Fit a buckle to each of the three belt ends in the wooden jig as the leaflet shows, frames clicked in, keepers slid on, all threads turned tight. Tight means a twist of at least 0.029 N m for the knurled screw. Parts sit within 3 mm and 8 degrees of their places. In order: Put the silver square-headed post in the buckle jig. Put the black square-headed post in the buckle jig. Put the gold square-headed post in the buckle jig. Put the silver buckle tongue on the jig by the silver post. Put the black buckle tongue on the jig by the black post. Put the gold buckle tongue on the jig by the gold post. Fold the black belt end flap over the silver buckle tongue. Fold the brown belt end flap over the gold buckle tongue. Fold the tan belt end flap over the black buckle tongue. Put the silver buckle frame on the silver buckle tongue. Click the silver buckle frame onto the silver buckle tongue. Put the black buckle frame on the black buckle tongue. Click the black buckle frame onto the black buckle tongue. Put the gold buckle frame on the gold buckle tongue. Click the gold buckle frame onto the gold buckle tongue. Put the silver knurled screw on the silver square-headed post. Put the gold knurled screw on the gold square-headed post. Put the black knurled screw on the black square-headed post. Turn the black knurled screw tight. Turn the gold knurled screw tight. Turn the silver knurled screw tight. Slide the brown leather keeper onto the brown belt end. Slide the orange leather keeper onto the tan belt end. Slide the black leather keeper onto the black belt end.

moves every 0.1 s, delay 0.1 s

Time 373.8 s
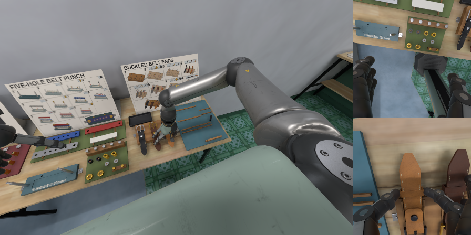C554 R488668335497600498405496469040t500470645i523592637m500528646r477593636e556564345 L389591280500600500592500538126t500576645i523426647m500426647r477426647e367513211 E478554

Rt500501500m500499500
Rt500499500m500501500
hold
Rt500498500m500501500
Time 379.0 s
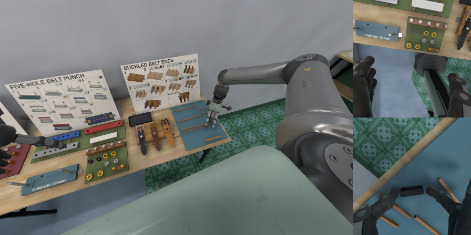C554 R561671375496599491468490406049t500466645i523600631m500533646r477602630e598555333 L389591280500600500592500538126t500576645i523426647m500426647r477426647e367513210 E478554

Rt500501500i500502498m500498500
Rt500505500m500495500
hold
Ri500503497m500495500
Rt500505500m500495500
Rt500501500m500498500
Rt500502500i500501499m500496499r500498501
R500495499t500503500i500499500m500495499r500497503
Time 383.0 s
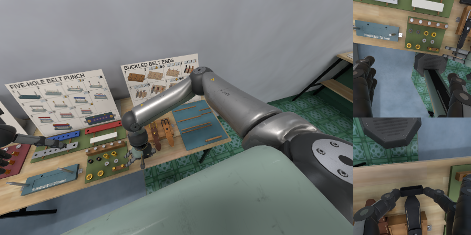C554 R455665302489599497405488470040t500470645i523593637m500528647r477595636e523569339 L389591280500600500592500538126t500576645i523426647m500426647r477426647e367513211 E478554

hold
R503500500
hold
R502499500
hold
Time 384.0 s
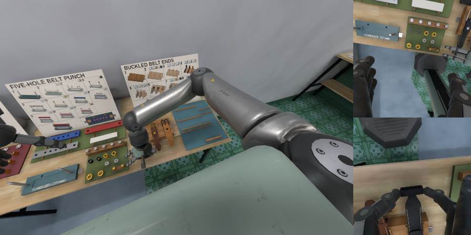C554 R455666303489599497405489470040t500470645i523593637m500528647r477595636e523570338 L389591281500600500592500538126t500576645i523426647m500426647r477426647e367513211 E478554

R496500516
R496499516
R496499516
R496499516
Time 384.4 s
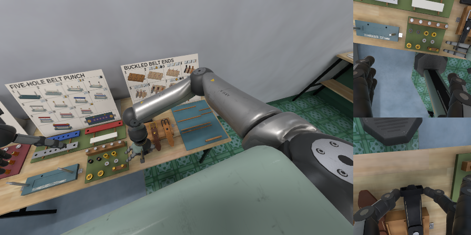C554 R453667310490599497405489469040t500470645i523593637m500528647r477595636e523569339 L389591280500600500592500538126t500576645i523426647m500426647r477426647e367513211 E478554

R496499516
R496499516e498496500
R496499515e498495500
R497500513e499497500
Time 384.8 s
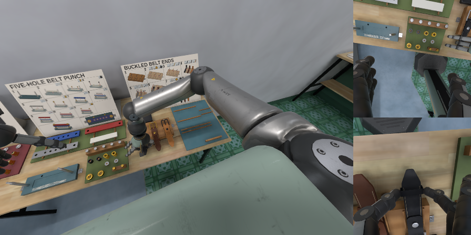C554 R451667317490599497405489470040t500470645i523593637m500528647r477595636e523568339 L389591280500600500592500538126t500576645i523426647m500426647r477426647e367513211 E478554

R498501511
R498500509
R499499504
hold
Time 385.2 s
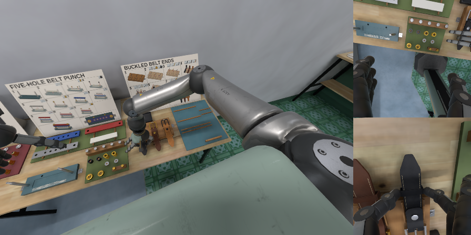C554 R449668322490599497405489469040t500470645i523593637m500528647r477595636e523567339 L389591280500600500592500538126t500576645i523426647m500426647r477426647e367513211 E478554

hold
Ri500503497m500496499
Rt500501500i500501499m500499500r500501500
Rt500499500i500501500m500501500
hold
Rt500499500m500501500r500500501
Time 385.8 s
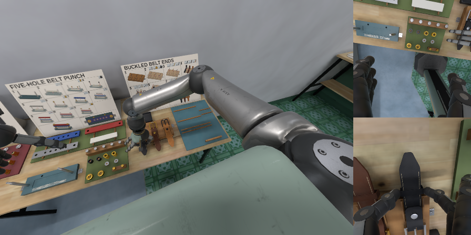C554 R449668323490599497405489470041t500470645i523591639m500529647r477595636e523567339 L389591280500600500592500538126t500576645i523426647m500426647r477426647e367513211 E478554

Rt500498500i500501499m500501500r500501500
Rt500496500i500498501m500503500
Ri500498502m500503500
Ri500504497m500503500r500503498
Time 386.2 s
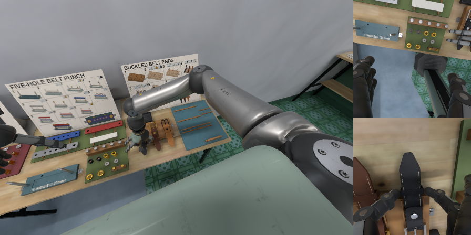C554 R449668323490599497405489470044t500468645i523592637m500530647r477596635e523567339 L389591280500600500592500538126t500576645i523426647m500426647r477426647e367513211 E478554

Ri500508494r500505496
Ri500509493r500505495
Ri500507494r500504496
hold
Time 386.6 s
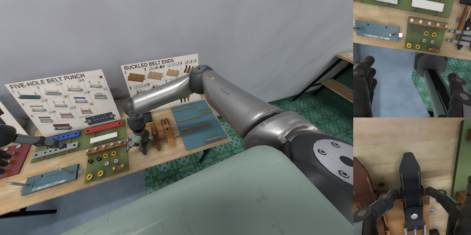C554 R449668323490599497405489470049t500466645i523598633m500533647r477599633e523567339 L389591280500600500592500538126t500576645i523426647m500426647r477426647e367513211 E478554

Ri500502498r500503498
Ri500503497r500502498
Rt500498500m500501500r500504496
R501494500t500495500m500505500r500503497
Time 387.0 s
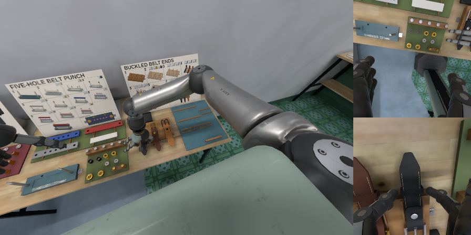C554 R449668323490599497405489470050t500466645i523599632m500533647r477599632e523567339 L389591280500600500592500538126t500576645i523426647m500426647r477426647e367513211 E478554

R502487500t500492500m500508500
R502480500t500489500i500503497m500511500
R504474501t500488500m500512500
R511467505t500487500m500512500
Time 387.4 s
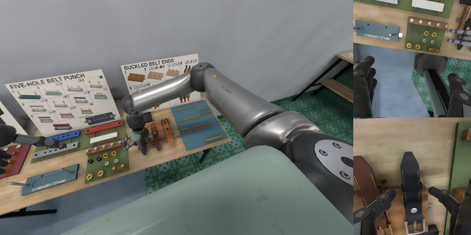C554 R449663323490599497405489470062t500459645i523600632m500539647r477602630e524565340 L389591280500600500592500538126t500576645i523426647m500426647r477426647e367513211 E478554

R518464511t500487500i500503498m500512500
R525466514t500487500m500512500e524474509
R529469516t500486500i500504496m500512500e527467507
R527473515t500487500i500502498m500512500e525470505
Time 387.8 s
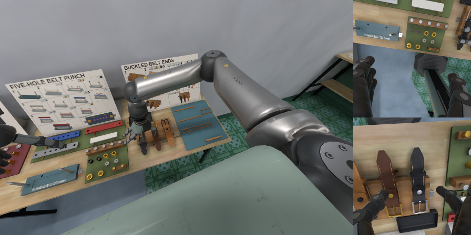C554 R456648327489599498405489469090t500446645i523601631m500554647r477602629e532555343 L389591280500600500592500538126t500576645i523426647m500426647r477426647e367513211 E478554

R523477513t500487500m500512500e522480503
R518482510t500490500m500512499e517482501
R514487508t500491500m500509499e510482499
R508492504t500493500e505487499
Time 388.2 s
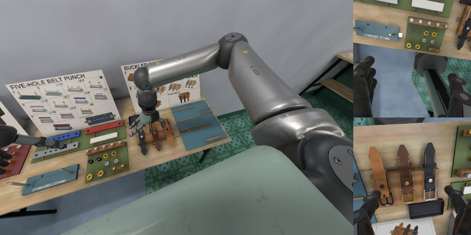C554 R466638333489599497405489469120t500431645i523603629m500569647r477602629e542545345 L389591280500600500592500538126t500576645i523426647m500426647r477426647e367513211 E478554

R503496501500501500500m500502500
hold
hold
R502494499
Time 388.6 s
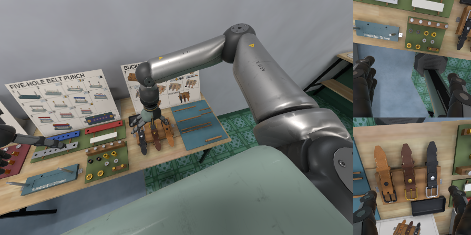C554 R467636334489599497405489470126t500424645i523603629m500574646r477602629e544541345 L389591280500600500592500538126t500576645i523426647m500426647r477426647e367513211 E478554

R502489499
hold
R501497499
hold
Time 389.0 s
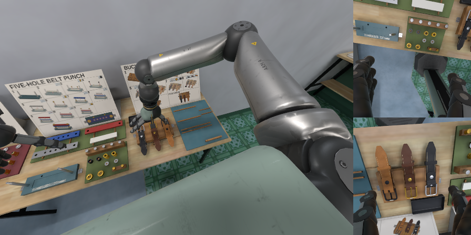C554 R468633334489599497405489470126t500424645i523603629m500574646r477602629e544539344 L389591280500600500592500538126t500576645i523426647m500426647r477426647e367513211 E478554

R501499500
hold
hold
hold
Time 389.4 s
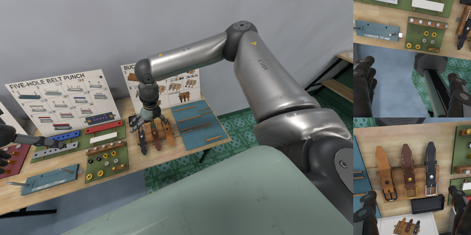C554 R468633334489599497405489470126t500424645i523603629m500574646r477602629e544539344 L389591280500600500592500538126t500576645i523426647m500426647r477426647e367513211 E478554

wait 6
R502500500500497500500t500502499m500498500
R503502501500494500500t500506499m500494500
R504503502500493500500t500508499m500491500
R505504502501492500500t500510500m500490500
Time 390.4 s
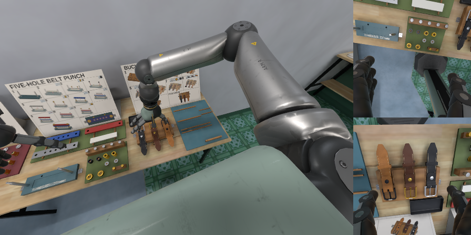C554 R468634335490599497407489465124t500428645i523603629m500570647r477602629e544540344 L389591280500600500592500538126t500576645i523426647m500426647r477426647e367513211 E478554

R506505502501490500500t500511500m500490500
R506506502501488499500t500509500m500489500
R505506503501487499500t500507500m500489500
R505506503501487500500t500506500m500489500
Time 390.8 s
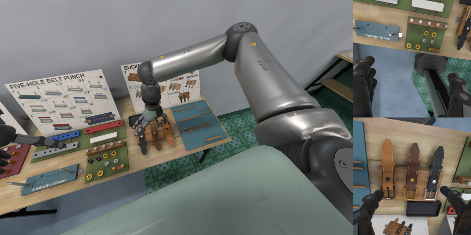C554 R470637336491600497414491450100t500439645i523603629m500557647r477602629e545540345 L389591280500600500592500538126t500576645i523426647m500426647r477426647e367513210 E478554

R506506503501486500500t500506500m500489500
R507506504501486500500t500507499m500488495e498498499
R507506504501486499500t500508499m500488491
R506507503501486499500t500508499m500489487
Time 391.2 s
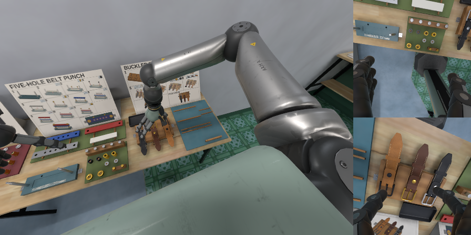C554 R472640338493600496426492433079t500446645i523603629m500543645r477602629e545540344 L389591280500600500592500538126t500576645i523426647m500426647r477426647e367513210 E478554

R506507502501487500500t500509498m500490488
R506507503501487500500t500509495m500490492
R507507504500486500500t500509492m500490496
R507507503500486499500t500509489m500490499
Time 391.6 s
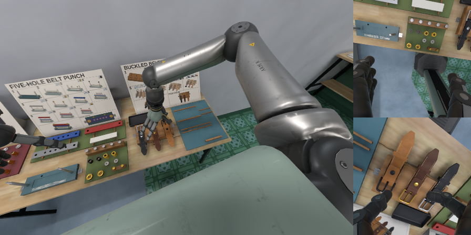C554 R474643339494600496442494419056t500456643i523603629m500530631r477602629e545540344 L389590280500600500592500538126t500576645i523426647m500426647r477426647e367513210 E478554

R506506503501487499500t500510488m500490500
R505506503501487500500t500510491m500495500
R506506503501486500500t500509495m500495500
R507506503501486500500t500507498m500495499
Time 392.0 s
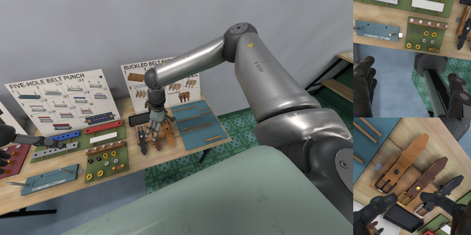C554 R476646341496600496460495409034t500468629i523603629m500520631r477602629e545540345 L389591280500600500592500538126t500576645i523426647m500426647r477426647e367513210 E478554

R506506503500486500500t500506500m500496500e495498499
R506507504500487499500t500507501
R506506504501487499500m500499500
R506507503501486500500t500505500
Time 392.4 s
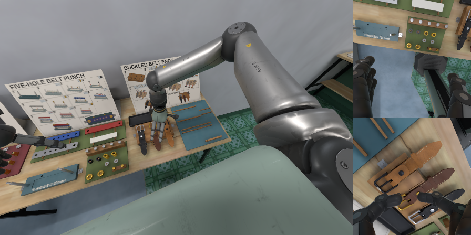C554 R478649343498600496480496402023t500475629i523603629m500516631r477602629e544540344 L389591280500600500592500538126t500576645i523426647m500426647r477426647e367513210 E478554

R506507503500486500500t500505500
R507507503500487499500t500505500
R507507503500487499500t500500499m500499499
R506507503500486500500t500501499i500497503m500497499r500497502
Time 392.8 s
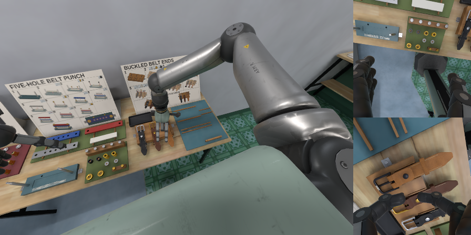C554 R481653344500600496500496400018t500480630i523603629m500516631r477602629e543540344 L389591280500600500592500538126t500576645i523426647m500426647r477426647e367513210 E478554

R505508503500487500500t500501499i500500501m500499500r500501500
R505508503500488500500t500501500m500499500
R506509502500489500500t500502499i500499501m500499499r500498502
R505510502500491500500t500502500i500501499m500501500r500501500
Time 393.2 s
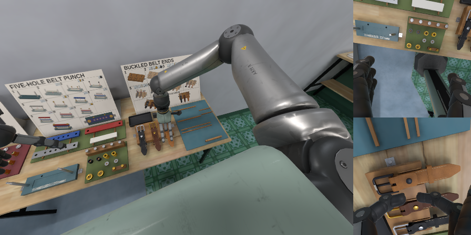C554 R483657346501600496520496402016t500481629i523602630m500514630r477602629e543541344 L389591280500600500592500538126t500576645i523426647m500426647r477426647e367513210 E478554

R504510502500492500500
R503510501500494500500
R502510500500497500500m500501501
R502509500500498500500
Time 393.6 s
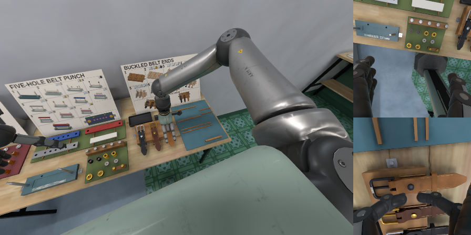C554 R484661347502600496530496405015t500482629i523601630m500515630r477602629e542543345 L389591280500600500592500538126t500576645i523426647m500426647r477426647e367513210 E478554

R502507500i500502498
R501506499
hold
hold
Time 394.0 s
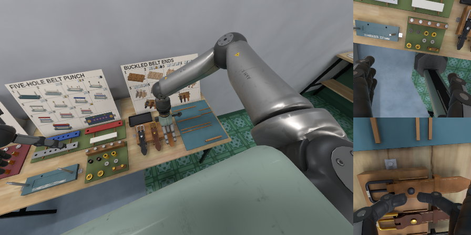C554 R484665347502600496531496405015t500482629i523601631m500516631r477602629e541546345 L389591280500600500592500538126t500576645i523426647m500426647r477426647e367513210 E478554

hold
R502502500501501500500
R502506501
R502507500
R501505500
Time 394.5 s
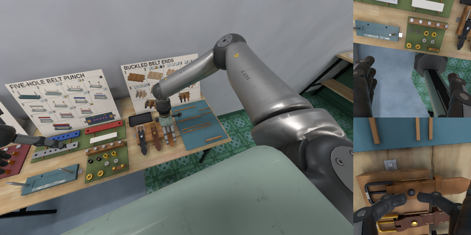C554 R484666347502600497530496405015t500482629i523601631m500516631r477602629e541547345 L389591280500600500592500538126t500576645i523426647m500426647r477426647e367513210 E478554

hold
R501500499
hold
hold
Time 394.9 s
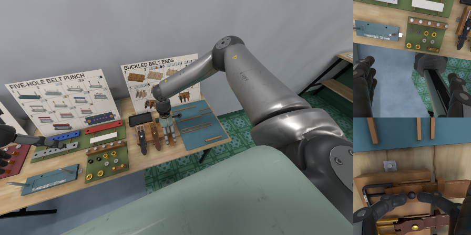C554 R484668347502600497530496405015t500483629i523601631m500516631r477602629e540548345 L389591280500600500592500538126t500576645i523426647m500426647r477426647e367513210 E478554

Rt500502500i500502498m500498500
Rt500505500m500495500
Rm500495500
Rt500504500i500502498m500495500
Rt500499500m500498500
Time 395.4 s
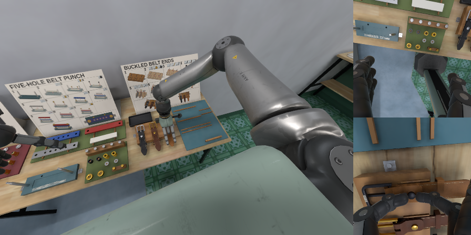C554 R484668347502600497530496405009t500486629i523601631m500512631r477602629e540548345 L389591280500600500592500538126t500576645i523426647m500426647r477426647e367513210 E478554

Rt500500499i500501499m500497498r500499501
Rt500502498i500498501m500495497r500494505
R501500500i500496503
Ri500496503r500494505
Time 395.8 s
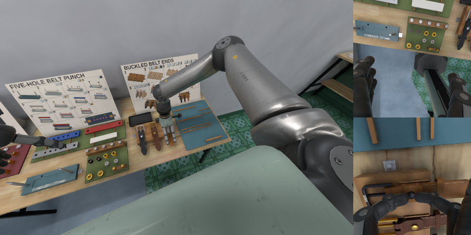C554 R484667347502600497530496405008t500485629i523599632m500511630r477601630e540548345 L389591280500600500592500538126t500576645i523426647m500426647r477426647e367513210 E478554

Ri500498502r500494505
Rt500503499r500494505
Ri500501499r500493505
Rr500497502
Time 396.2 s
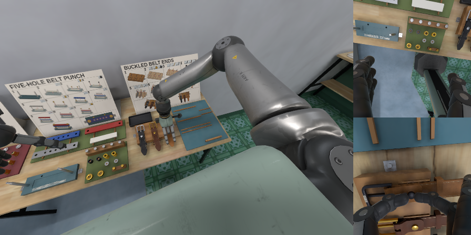C554 R484668347502600497530496405008t500485629i523593637m500511630r477594636e540548345 L389591280500600500592500538126t500576645i523426647m500426647r477426647e367513210 E478554

R501500499i500499501r500500499
Ri500497502m500495498r500499500
Rr500497502
Ri500499501r500494504
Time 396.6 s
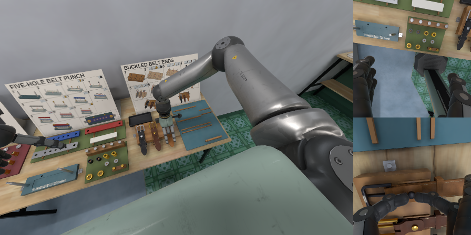C554 R484668347502600497530496405007t500486629i523592638m500511631r477591638e540548345 L389591280500600500592500538126t500576645i523426647m500426647r477426647e367513210 E478554

Rt500503498i500499501
Rr500498501
Ri500501499r500499500
hold
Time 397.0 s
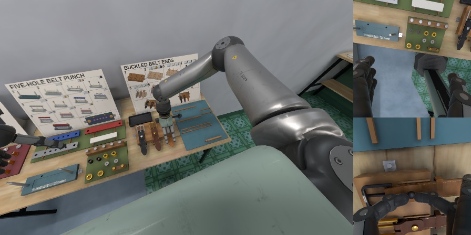C554 R484668347502600497530496405007t500486629i523590639m500511631r477585642e540548345 L389591280500600500592500538126t500576645i523426647m500426647r477426647e367513210 E478554

R501500500
R501501500
hold
R502501499
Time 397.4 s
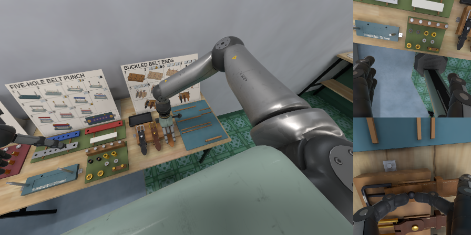C554 R484668347502600497530496405007t500486629i523588640m500511631r477585641e540548345 L389591280500600500592500538126t500576645i523426647m500426647r477426647e367513211 E478554

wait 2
R501501499499503500500
R501501499498506500500
R501501499498508500500
R502502499499509500500
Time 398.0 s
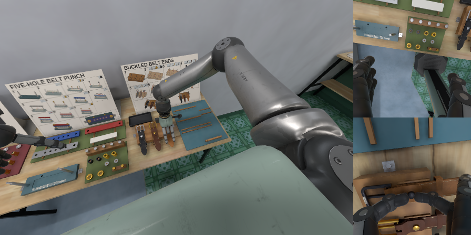C554 R484668347501600496526495404007t500486629i523588640m500511631r477585641e540549345 L389591280500600500592500538126t500576645i523426647m500426647r477426647e367513211 E478554

R502502499500510500500
R502501499500509500500
hold
R502501500499502500500
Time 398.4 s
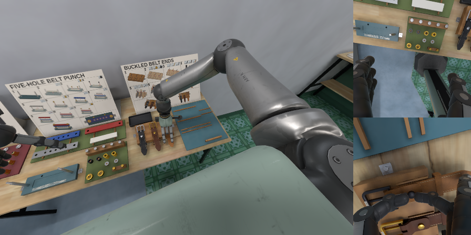C554 R484668347501600495513495401007t500486629i523588640m500511631r477585641e542550345 L389591280500600500592500538126t500576645i523426647m500426647r477426647e367513211 E478554

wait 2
Rt500501499i500502499m500498499
Rt500500501i500501500m500499500
R502500499t500499500m500501500
hold
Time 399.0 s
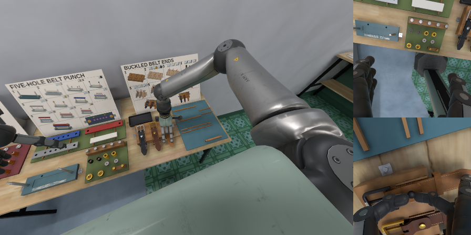C554 R484668347500600495512495401007t500486629i523588640m500511631r477585641e542551345 L389591280500600500592500538126t500576645i523426647m500426647r477426647e367513211 E478554

Rt500498500m500502500
Rm500502500
Rt500495500m500504500
Rt500494500i500501499
hold
Rt500495501
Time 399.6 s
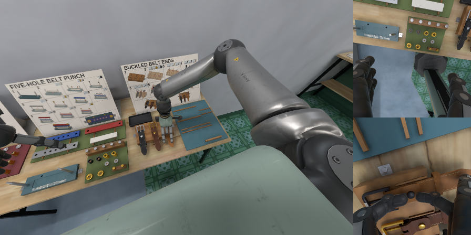C554 R484668347501600495512495401014t500483628i523587641m500514631r477585641e542550345 L389591280500600500592500538126t500576645i523426647m500426647r477426647e367513211 E478554

hold
R501499500
R501497500
R501496500t500498502
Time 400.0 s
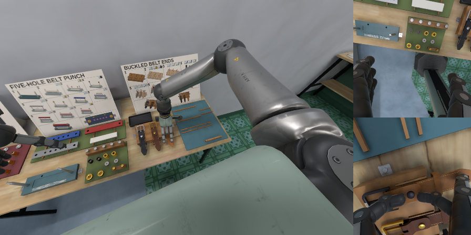C554 R484668347501600495512495401018t500480628i523584643m500515631r477585641e542550345 L389591280500600500592500538126t500576645i523426647m500426647r477426647e367513211 E478554

R501494500t500500501i500506496r500502499
R501492501t500503501i500512492m500501500r500509494
R499491508500498500500t500504500i500510493r500512492
R496493516500495500500i500513490r500512492
